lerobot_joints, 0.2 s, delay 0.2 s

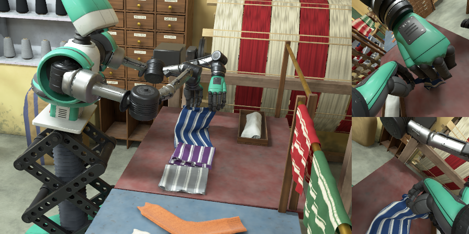R joints 88 20 -79 89 91 -62 -20, 485 101 915, 0 0 -100, 10 100 0, 1, tips 15 42 122, 21 57 125, 5 58 124, -12 54 122, -28 56 110. L joints 71 20 -36 66 79 -97 -62, 586 96 916, -1 0 -100, 9 100 0, 0, tips 16 -43 122, 21 -57 125, 4 -58 125, -12 -53 122, -28 -55 109. Torso joints 210. Base. Camera 478 -1451 1513, -3 92 -39, 100 4 3
{"right_j1.pos": 88.1, "right_j2.pos": 20.2, "right_j3.pos": -78.5, "right_j4.pos": 89.1, "right_j5.pos": 91.0, "right_j6.pos": -61.9, "right_j7.pos": -19.6, "right_grip.pos": 1, "right_thumb_x.pos": 15.4, "right_thumb_y.pos": 42.0, "right_thumb_z.pos": 122.2, "right_index_x.pos": 20.7, "right_index_y.pos": 57.4, "right_index_z.pos": 124.5, "right_middle_x.pos": 4.6, "right_middle_y.pos": 57.7, "right_middle_z.pos": 124.1, "right_ring_x.pos": -12.4, "right_ring_y.pos": 54.3, "right_ring_z.pos": 121.8, "right_little_x.pos": -28.0, "right_little_y.pos": 56.2, "right_little_z.pos": 109.7, "left_j1.pos": 70.5, "left_j2.pos": 19.5, "left_j3.pos": -36.0, "left_j4.pos": 65.7, "left_j5.pos": 79.0, "left_j6.pos": -97.2, "left_j7.pos": -62.5, "left_grip.pos": 0, "left_thumb_x.pos": 15.6, "left_thumb_y.pos": -43.0, "left_thumb_z.pos": 122.1, "left_index_x.pos": 20.5, "left_index_y.pos": -56.7, "left_index_z.pos": 124.7, "left_middle_x.pos": 4.0, "left_middle_y.pos": -57.9, "left_middle_z.pos": 124.7, "left_ring_x.pos": -12.3, "left_ring_y.pos": -52.8, "left_ring_z.pos": 121.9, "left_little_x.pos": -28.0, "left_little_y.pos": -55.1, "left_little_z.pos": 109.4, "t1.pos": 210.1, "forward.pos": 0.0, "left.pos": 0.0, "turn_left.pos": 0.0}

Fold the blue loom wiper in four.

{"right_j1.pos": 88.2, "right_j2.pos": 17.6, "right_j3.pos": -78.8, "right_j4.pos": 86.7, "right_j5.pos": 90.1, "right_j6.pos": -61.6, "right_j7.pos": -18.6, "right_grip.pos": 0, "right_thumb_x.pos": 16.8, "right_thumb_y.pos": 49.9, "right_thumb_z.pos": 119.2, "right_index_x.pos": 21.0, "right_index_y.pos": 52.2, "right_index_z.pos": 122.7, "right_middle_x.pos": 3.8, "right_middle_y.pos": 56.4, "right_middle_z.pos": 123.7, "right_ring_x.pos": -12.3, "right_ring_y.pos": 54.0, "right_ring_z.pos": 121.7, "right_little_x.pos": -27.9, "right_little_y.pos": 56.1, "right_little_z.pos": 109.7, "left_j1.pos": 71.4, "left_j2.pos": 19.9, "left_j3.pos": -35.8, "left_j4.pos": 63.4, "left_j5.pos": 79.5, "left_j6.pos": -98.4, "left_j7.pos": -65.0, "left_grip.pos": 1, "left_thumb_x.pos": 15.9, "left_thumb_y.pos": -49.0, "left_thumb_z.pos": 119.8, "left_index_x.pos": 20.1, "left_index_y.pos": -50.6, "left_index_z.pos": 122.6, "left_middle_x.pos": 4.6, "left_middle_y.pos": -55.3, "left_middle_z.pos": 123.4, "left_ring_x.pos": -12.3, "left_ring_y.pos": -52.7, "left_ring_z.pos": 121.9, "left_little_x.pos": -27.9, "left_little_y.pos": -55.0, "left_little_z.pos": 109.4, "t1.pos": 210.1, "forward.pos": 0.2, "left.pos": -0.1, "turn_left.pos": 0.0}
